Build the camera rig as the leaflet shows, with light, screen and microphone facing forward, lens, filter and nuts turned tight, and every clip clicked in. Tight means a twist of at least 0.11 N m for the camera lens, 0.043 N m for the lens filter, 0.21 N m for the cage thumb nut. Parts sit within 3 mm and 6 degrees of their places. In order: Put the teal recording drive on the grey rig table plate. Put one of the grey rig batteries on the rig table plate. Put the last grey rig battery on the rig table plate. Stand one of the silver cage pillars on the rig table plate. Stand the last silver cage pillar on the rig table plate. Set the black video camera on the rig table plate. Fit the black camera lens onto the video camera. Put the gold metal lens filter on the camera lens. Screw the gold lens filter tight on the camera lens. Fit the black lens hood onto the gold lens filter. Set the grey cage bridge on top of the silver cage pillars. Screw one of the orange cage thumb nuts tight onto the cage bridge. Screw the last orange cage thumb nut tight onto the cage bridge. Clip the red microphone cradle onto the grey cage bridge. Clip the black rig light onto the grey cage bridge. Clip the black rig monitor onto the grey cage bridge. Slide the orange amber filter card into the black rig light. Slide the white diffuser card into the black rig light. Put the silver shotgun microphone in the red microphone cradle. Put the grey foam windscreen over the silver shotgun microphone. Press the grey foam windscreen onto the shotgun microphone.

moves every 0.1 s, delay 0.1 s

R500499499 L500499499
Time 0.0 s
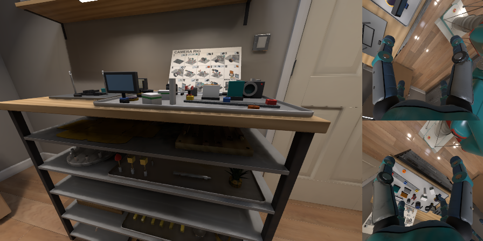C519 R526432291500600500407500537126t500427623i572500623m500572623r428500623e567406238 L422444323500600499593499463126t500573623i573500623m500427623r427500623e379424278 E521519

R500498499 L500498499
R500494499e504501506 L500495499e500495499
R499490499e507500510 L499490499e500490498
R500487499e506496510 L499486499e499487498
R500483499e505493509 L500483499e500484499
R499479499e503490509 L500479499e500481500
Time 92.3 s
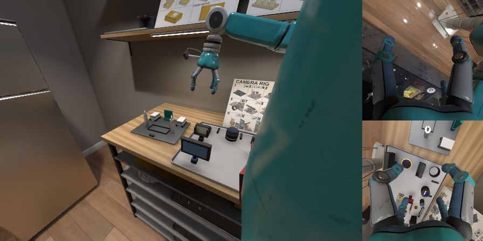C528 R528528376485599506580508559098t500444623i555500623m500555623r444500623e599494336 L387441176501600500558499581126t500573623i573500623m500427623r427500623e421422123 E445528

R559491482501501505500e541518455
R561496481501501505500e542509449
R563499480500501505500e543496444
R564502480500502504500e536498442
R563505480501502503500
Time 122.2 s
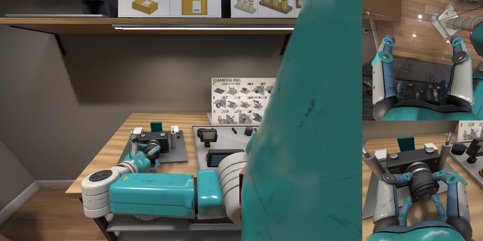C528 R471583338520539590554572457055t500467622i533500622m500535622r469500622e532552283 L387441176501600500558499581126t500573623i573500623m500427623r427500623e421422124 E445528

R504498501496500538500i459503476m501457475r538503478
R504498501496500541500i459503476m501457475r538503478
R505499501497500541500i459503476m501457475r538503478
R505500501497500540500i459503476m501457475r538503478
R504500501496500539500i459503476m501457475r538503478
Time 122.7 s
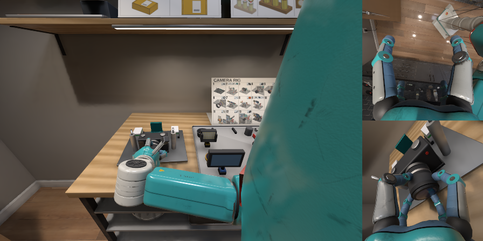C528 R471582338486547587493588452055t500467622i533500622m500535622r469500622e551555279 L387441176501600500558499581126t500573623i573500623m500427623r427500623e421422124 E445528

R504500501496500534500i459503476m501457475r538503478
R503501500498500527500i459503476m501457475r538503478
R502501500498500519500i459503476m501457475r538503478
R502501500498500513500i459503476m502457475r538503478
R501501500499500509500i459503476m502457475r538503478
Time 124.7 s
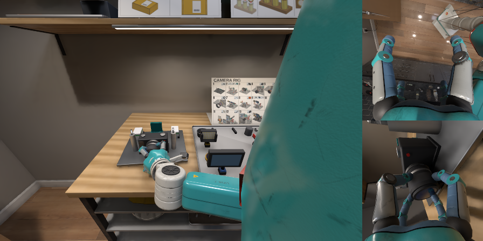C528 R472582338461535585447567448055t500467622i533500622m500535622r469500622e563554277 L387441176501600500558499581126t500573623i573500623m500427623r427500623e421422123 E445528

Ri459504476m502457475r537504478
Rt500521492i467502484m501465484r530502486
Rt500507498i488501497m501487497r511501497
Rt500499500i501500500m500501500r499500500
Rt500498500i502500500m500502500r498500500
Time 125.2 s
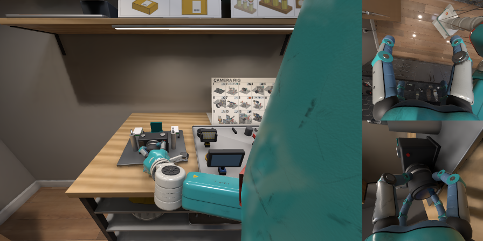C528 R472582338461535585447567448057t500465622i534500622m500536622r467500622e563554277 L387441176501600500558499581126t500573623i573500623m500427623r427500623e421422124 E445528

Rt500497500i503500500m500503500r498500500
R500499500t500497500i503500500m500503500r497500500
Rt500488500i512500500m500511500r486500500
Rt500490501m500509501r485500501
Ri509500501r490500501
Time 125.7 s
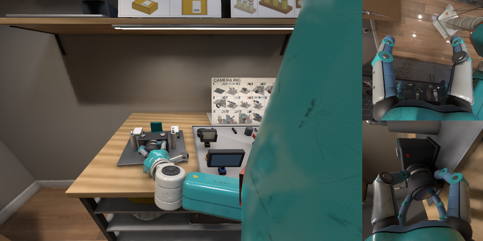C528 R472583338461535585446567448077t500455622i543500623m500545623r456500623e563554277 L387441176501600500558499581126t500573623i573500623m500427623r427500623e421422123 E445528

hold
R501498498
R504495491
R509492484
R514488482499498497500
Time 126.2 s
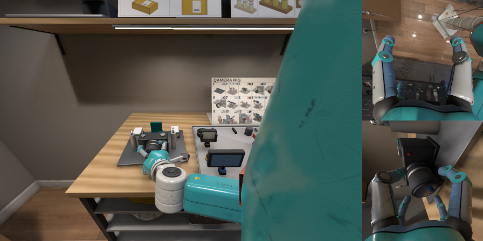C528 R474581335461535585446567448081t500453623i548500623m500547623r452500623e566554274 L387441176501600500558499581126t500573623i573500623m500427623r427500623e421422123 E445528

R518485487498496494500
R522484501497493488500
R526484515495490482500t500505500i496500500m500496500r504500500
R528485522493487479500m500495500
R529486524491487478500t500505500i495500500r505500500
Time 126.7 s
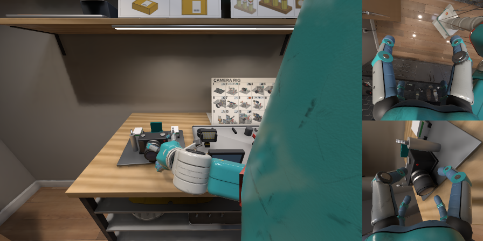C528 R486574337460551576473572437075t500456623i545500623m500545623r454500623e579550282 L387441176501600500558499581126t500573623i573500623m500427623r427500623e421422123 E445528

R530486524490487478500t500501500i498500500m500498500r502500500
R531487522489487479500t500508499i488500498m500489498r512500498
R532488520487487479500t500501500i498500500m500499500r502500500
R533490517486487479500
R536492513485487479500
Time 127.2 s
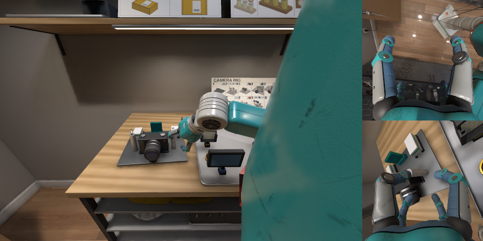C528 R504568348470580552518558421066t500460623i539500623m500540623r460500623e591536309 L387441176501600500558499581126t500573623i573500623m500427623r427500623e421422123 E445528

R538495509483487480500t500498500i502500500m500502500r498500500e517466533
R540498504480486481500e517466525
R541503498479485482500e516467520
R540512492478484484500e514473513
R536522488479485486500e510483506
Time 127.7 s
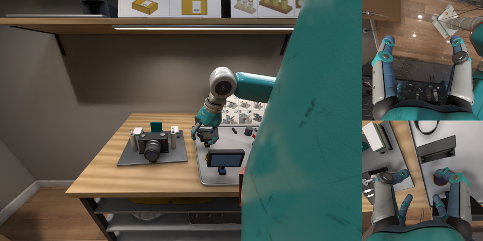C528 R526570348492599515554516418070t500458623i541500623m500542623r458500623e600519322 L387441176501600500558499581126t500573623i573500623m500427623r427500623e421422123 E445528

R523528490486490491500e504496500
R511528494493495497500e499505496
R503517497
hold
hold
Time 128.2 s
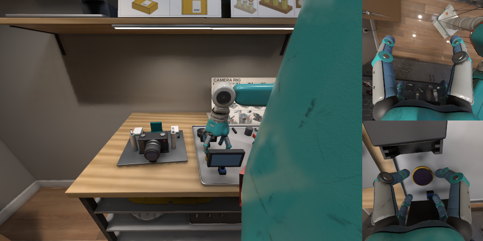C528 R532581344499600500563501423070t500458623i541500623m500542623r458500623e601519321 L387441176501600500558499581126t500573623i573500623m500427623r427500623e421422123 E445528

hold
R500511499501500499500
R500523499
R500525499
R499521500
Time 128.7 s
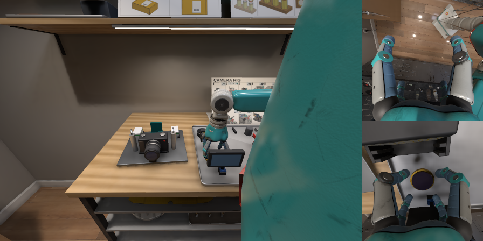C528 R532589344500600501563501423070t500458623i541500623m500542623r458500623e599522320 L387441176501600500558499581126t500573623i573500623m500427623r427500623e421422123 E445528

R500514500
R500507500
R500503500
R501502500
hold
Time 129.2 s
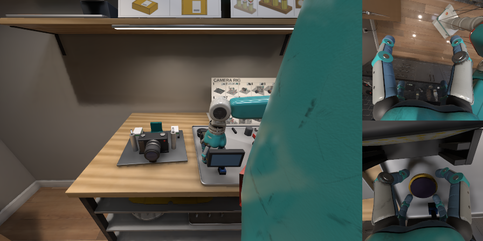C528 R532593344500600501563501423070t500458623i541500623m500542623r459500623e598523319 L387441176501600500558499581126t500573623i573500623m500427623r427500623e421422124 E445528

hold
Rt500508500i492500500m500492500r508500500
Rt500512500i488500500m500488500r512500500
Rt500508500i491500500m500491500r509500500
Rt500505499i492500499m500492499r509500499
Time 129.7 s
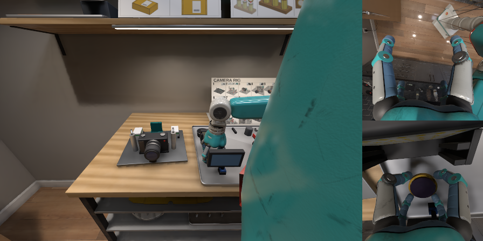C528 R532593344500600501563501423056t500467623i534500623m500536623r465500623e598523319 L387441176501600500558499581126t500573623i573500623m500427623r427500623e421422124 E445528

Rt500510496i484500495m500483495r517500495
Rt500517493i475500490m500473490r526500490
Rt500517494m500473490r526500490
hold
Rm500474491r525500491
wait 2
R501490500e502499498
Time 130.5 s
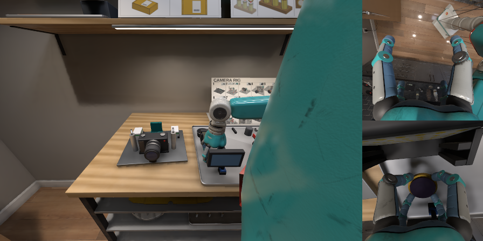C528 R532593344500600501563501423053t500468622i532500622m500534622r466500622e598523319 L387441176501600500558499581126t500573623i573500623m500427623r427500623e421422124 E445528

R499479500501499500500
R492466500505493500500
R484459500510485501500
R473461500515477502500e493490517
R464469499519474503500e486498515
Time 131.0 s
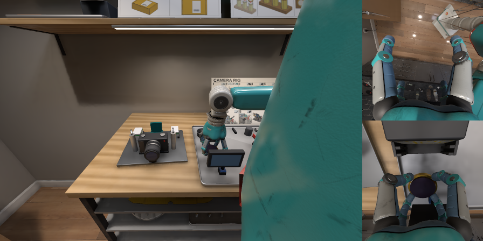C528 R527579345498599511574509434052t500468622i532500622m500534622r466500622e598518324 L387441176501600500558499581126t500573623i573500623m500427623r427500623e421422124 E445528

R457477497522475506500e482506511
R456485494523478508500
R458493491523483509500
R460497489523488510500
R463501487522493510500
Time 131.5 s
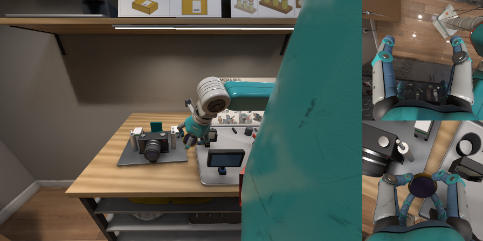C528 R504570343476585546590538478052t500468622i532500622m500534622r466500622e588525326 L387441176501600500558499581126t500573623i573500623m500427623r427500623e421422123 E445528

R465503486522496510500
R468506486522499509500e476533475
R470508485522502508500
R472511483523506508500
R474513483524508507500
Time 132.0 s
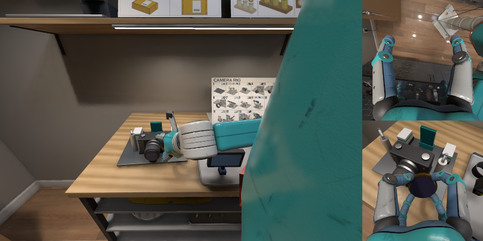C528 R485573336464555575583556499052t500468622i532500622m500534622r466500622e573543313 L387441176501600500558499581126t500573623i573500623m500427623r427500623e421422123 E445528

R476515482525511505500
R477515483526514504500
R481514487524515503500
R486512492521514501500
R492509500516511500500
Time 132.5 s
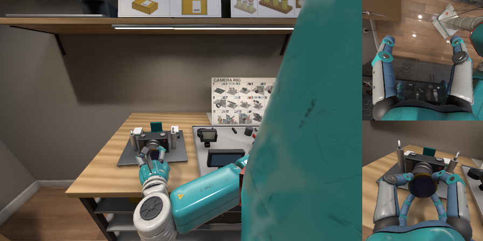C528 R474580328482513597580560507052t500468622i532500622m500534622r466500622e547553296 L387441176501600500558499581126t500573623i573500623m500427623r427500623e421422124 E445528

R496506505510508500500m499475490
R499503505m499475490
R500501502501501499500m499475490
Rm499475491
Rm499475491
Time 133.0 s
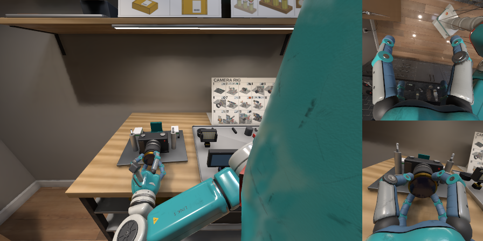C528 R472583329491500600581559507052t500468622i532500622m500534622r466500622e540553294 L387441176501600500558499581126t500573623i573500623m500427623r427500623e421422123 E445528

Rm498475491
R501500502m498475491
R501501505m498475491
R501500506m498475491
R500499506m498475491
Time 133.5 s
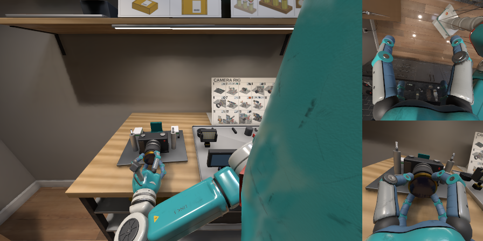C528 R472583331491500600581558507052t500468622i532500622m500534622r466500622e541552294 L387441176501600500558499581126t500573623i573500623m500427623r427500623e421422124 E445528

R500499505m498475491
R500499505m498475491
Rm498475491
R501499501499501500500m498475491
Rm498475491
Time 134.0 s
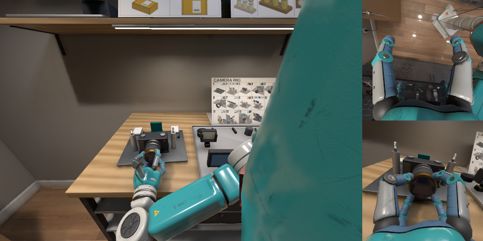C528 R472583333492500600581559507052t500468622i532500622m500534622r466500622e541552295 L387441176501600500558499581126t500573623i573500623m500427623r427500623e421422124 E445528

Rm498475491
R501500501500500501500t500516495i477499492m498475491
R501499501500500506500t500515495i478499493m498476492r524499492
R501499501499500511500m498477492r523499492
R501499501498500516500i479499493m498477492
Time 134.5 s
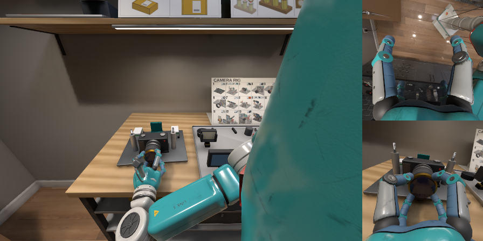C528 R472583333492500600576565506052t500468622i532500622m500534622r466500622e541552295 L387441176501600500558499581126t500573623i573500623m500427623r427500623e421422124 E445528

R501499501498500518500i479499493m498477492r523499493
R501499501498500518500i479499493m498477492r523499493
R501499501498500516500t500511497i484499495m498483495r517499495
R501499501499500510500t500504499i494500499m499494499r506500499
Rt500499500i501500500m500501500r499500500
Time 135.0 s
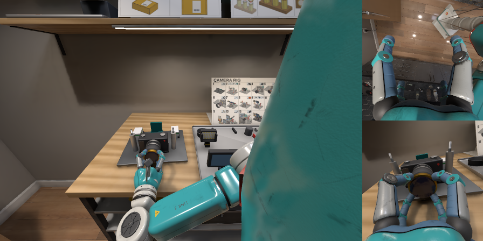C528 R472583333491500600555584504053t500467622i533500622m500534622r466500622e541553294 L387441176501600500558499581126t500573623i573500623m500427623r427500623e421422124 E445528

Rt500498500i502500500m500502500r498500500
Rt500497500i503500500m500503500r497500500
Rt500496500i504500500m500504500r497500500
Rt500495500i505500500r496500500
hold
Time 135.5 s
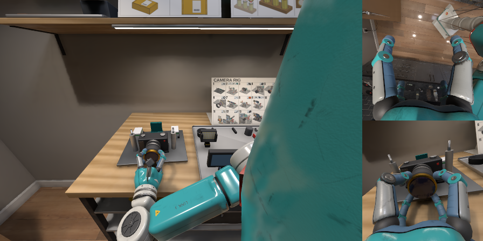C528 R472583333491501600554584504063t500462622i537500623m500539622r462500623e541553294 L387441176501600500558499581126t500573623i573500623m500427623r427500623e421422123 E445528

Rt500497501i503500501
Rm500501501
R500499500500500498500t500495501i505500501m500505501r496500501
R500498500498500489500t500488500i513500500m500513501r487500501
R500494501497500481500t500482500i519500500m500519500r481500500
R497479501501500486500
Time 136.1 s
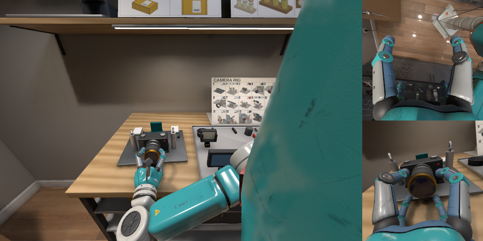C528 R472583333491503600563578503082t500452624i547500624m500547624r453500624e542552295 L387441176501600500558499581126t500573623i573500623m500427623r427500623e421422123 E445528

R495465500505501495500e503500500
R501464500e510501498
R511472500502500500500e519502496
R518481502e523502494
R520488502e523501495
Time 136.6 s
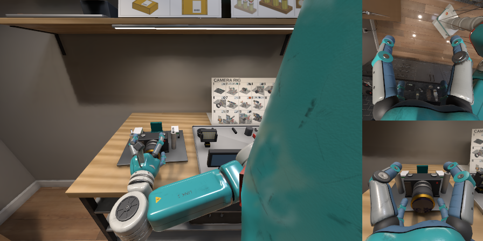C528 R474568333492500600570571505105t500441623i559500624m500559623r440500623e549553294 L387441176501600500558499581126t500573623i573500623m500427623r427500623e421422124 E445528

R521491502
R522494502
R523500502
R523506502
R519512503r496500500
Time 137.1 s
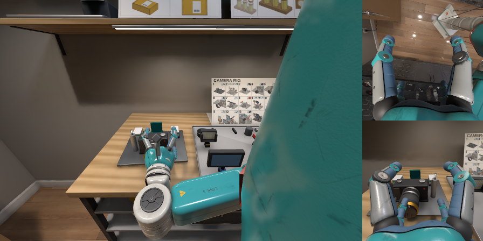C528 R485565334492500600569572506105t500441623i559500624m500560623r444500623e561552294 L387441176501600500558499581126t500573623i573500623m500427623r427500623e421422124 E445528

R514516502r495500500
R509520501r494500500
R504521501r493500499
R497520500r493500499
R491519499r493500499
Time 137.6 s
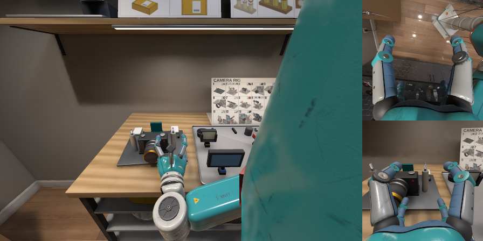C528 R490575335492499600570571506105t500441623i559500624m500560623r442500624e562553293 L387441176501600500558499581126t500573623i573500623m500427623r427500623e421422123 E445528

R485515498r495500499
R481510498
R479504498r501500500
R479497498r502500500
R481491498r503500500
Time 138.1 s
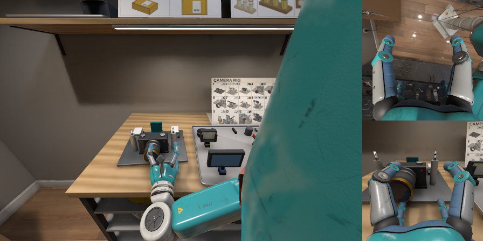C528 R481581334492499600570571506105t500441623i559500624m500560623r437500623e551554291 L387441176501600500558499581126t500573623i573500623m500427623r427500623e421422123 E445528

R484486498
R488482499r504500500
R493479499r505500501
R500477499
R506477500r506500501
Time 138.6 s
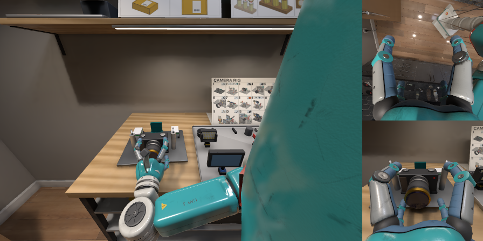C528 R474573334492500600570572506105t500441623i559500624m500560623r437500623e548554292 L387441176501600500558499581126t500573623i573500623m500427623r427500623e421422123 E445528

R513481501
R518485501r506500501
R522491502
R523498502e521498506
R522505502
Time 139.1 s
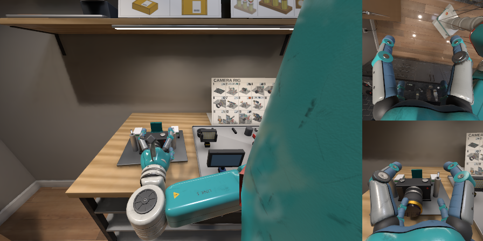C528 R482565334492500600569572506105t500441623i559500624m500560623r444500624e558553294 L387441176501600500558499581126t500573623i573500623m500427623r427500623e421422124 E445528

R520510502r498500500
R516515502r496500499
R511518501r495500499
R505520501r493500499
R499520500r493500499
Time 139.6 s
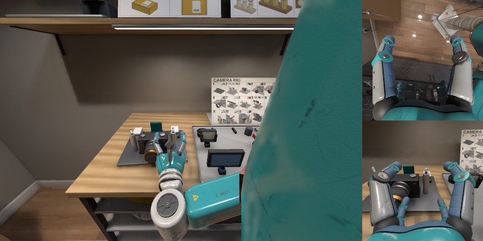C528 R490572335492499600570572506105t500441623i559500624m500560623r445500624e563552293 L387441176501600500558499581126t500573623i573500623m500427623r427500623e421422124 E445528

R492519499r493500499
R486516498r494500499
R482510498
R479505498r497500499
R479498498
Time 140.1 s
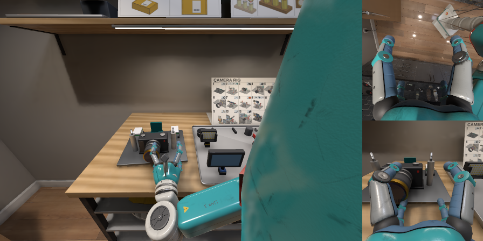C528 R484581334492499600570571506105t500441623i559500624m500560623r438500623e554554291 L387441176501600500558499581126t500573623i573500623m500427623r427500623e421422123 E445528

R480492498
R483486498r502500501
R487483498r504500501
R493480499
R497479500r505500501
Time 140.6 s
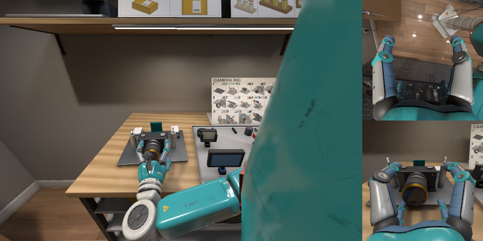C528 R475575333492500600570571506105t500441623i559500624m500560623r436500622e548554291 L387441176501600500558499581126t500573623i573500623m500427623r427500623e421422123 E445528

R495484500r506500501
R492493499t500503500i497500500m500496500r503500501
R491508499t500511500i489500500m500489500
R493521499499500499500t500503501i495500501m500495501r506500501
R499528499497499494500t500499500i499500500m500498500r503500500
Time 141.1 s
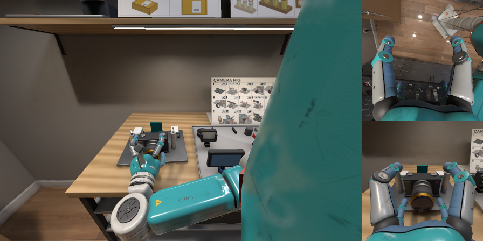C528 R471574333492500600570571505093t500447624i554500624m500554623r440500623e544553291 L387441176501600500558499581126t500573623i573500623m500427623r427500623e421422124 E445528

R504528499495499489500t500504500i494500500r511500500
R505518499496499487500t500508499i491500499m500501499r510500499
R502506500499499487500t500509499i490500499r511500499
R501500500500499492500t500507500i489500500m500501500r512500500
R501499500500500497500t500506500i488500500r512500500
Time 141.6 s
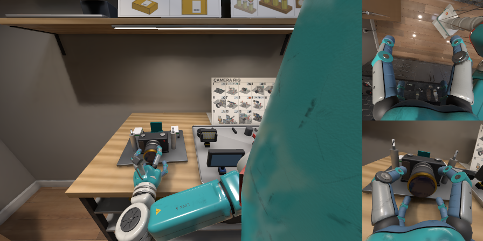C528 R472583333492506599582557504087t500453623i545500623m500554623r454500623e544554290 L387441176501600500558499581126t500573623i573500623m500427623r427500623e421422124 E445528

Rt500505500i488500500r512500500
R500498500t500508500i493500500r511500500
Rt500512500i494500500r505500500
Rt500504500i497500499m500497500
Rt500503499i489500497m500489500r510500497
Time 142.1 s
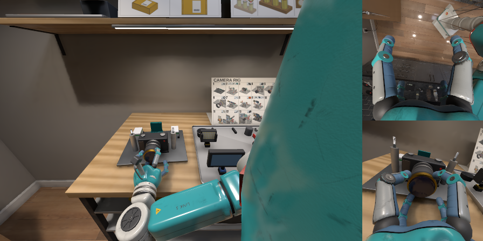C528 R472583333492506599583556503077t500464624i535500624m500555623r465500624e544554290 L387441176501600500558499581126t500573623i573500623m500427623r427500623e421422124 E445528

Rt500508497i480500493m500479499r519500494
Rt500513495i475500490m500475497r525500490
Ri476500491r524500491
Rm500490498
Rm500495499r524500491
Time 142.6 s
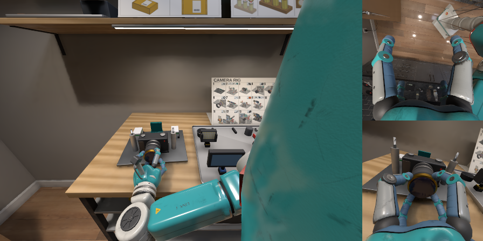C528 R472583333492506599583556503054t500466622i533500623m500534622r467500623e544554290 L387441176501600500558499581126t500573623i573500623m500427623r427500623e421422123 E445528

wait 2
R501499499500500503500
R501499499500500506500
R501499499499500507500
R501499499499500507500
R501499499499501507500
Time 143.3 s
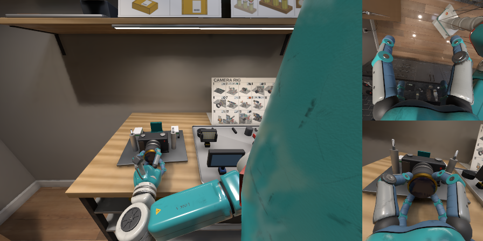C528 R472583333491506599578562503054t500466622i533500623m500534622r467500623e544554290 L387441176501600500558499581126t500573623i573500623m500427623r427500623e421422123 E445528

R501499499500501506500
R501499500500500505500
R501499500500500504500
hold
R501499499499500502500
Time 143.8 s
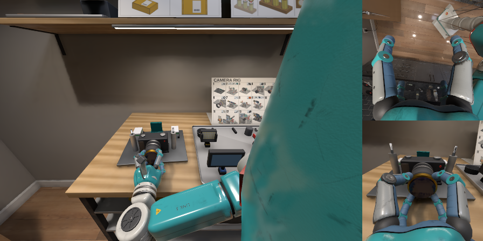C528 R472584333492506599572569502054t500466622i533500623m500534622r467500623e544554289 L387441176501600500558499581126t500573623i573500623m500427623r427500623e421422123 E445528

R501498499499500503500
hold
R501499499500500502500
R501499499500500503500
R501499499500501503500
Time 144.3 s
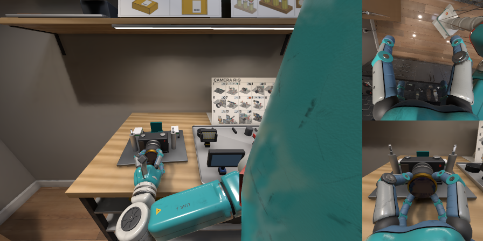C528 R472583333491506599569572502054t500466622i533500623m500534622r467500623e544554289 L387441176501600500558499581126t500573623i573500623m500427623r427500623e421422123 E445528

R501499499500501503500t500510498i476499492m499494499r524499491
hold
R501499500500500499500
hold
hold
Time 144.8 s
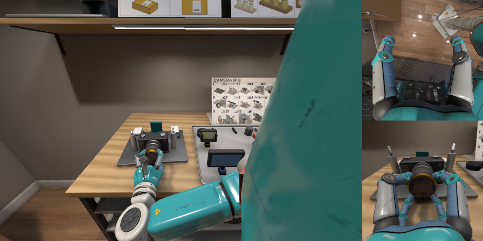C528 R472584333492506600568573501054t500466622i533500623m500534622r467500623e544554289 L387441176501600500558499581126t500573623i573500623m500427623r427500623e421422124 E445528

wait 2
Rt500506499i485499496m499496500r515499496
Rt500501500i497500500m500499500r503500500
Rt500499500i501500500m500501500r499500500
Rt500498500i502500500m500503500r498500500
R500499500t500497500i503500500m500504500r497500500
Rt500497500i503500500m500504500r496500500
Rt500497500i503500500
Ri504500500m500502500r497500500
Rm500502500r498500500
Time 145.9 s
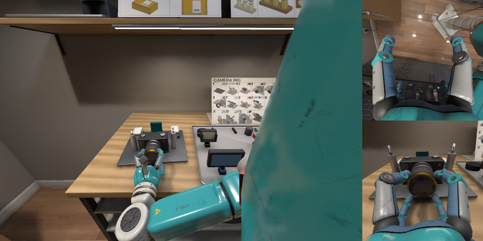C528 R472584333492506600568573501065t500460623i539500623m500538622r461500623e543554289 L387441176501600500558499581126t500573623i573500623m500427623r427500623e421422124 E445528

hold
R501498496r499500500
R502496486r499500500
R504493480498499503500t500493500i507500499m500507500r493500500
R509488482492497509500
R517483491486496515500i505500500m500506501
